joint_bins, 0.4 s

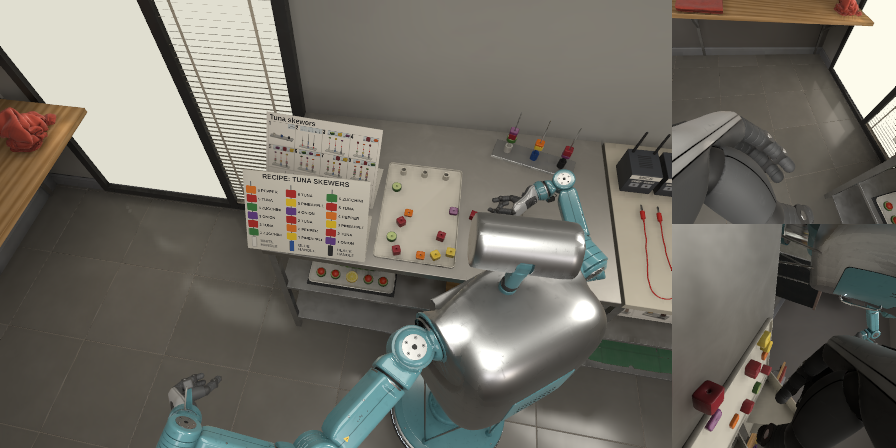R joints 5 32 25 95 102 -101 -147, 406 -331 100, 72 52 -45, -58 82 2, 15, tips 15 26 125, 15 68 126, 6 43 74. L joints 110 115 -68 70 102 -96 36, 218 684 340, 37 -64 -67, -52 -74 42, 36, tips 15 -21 125, 21 -72 126, 4 -72 125. Torso joints 353. Base. Camera -176 470 1433, 49 -19 -85, -45 -89 -6

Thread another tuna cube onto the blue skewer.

125 127 120 111 126 134 106 64 128 127 128 128 129 128 128 128 128 128 128 128 128 128 128 128 96 128 128 128 128 128 128 128 128 128 128 128 128 128
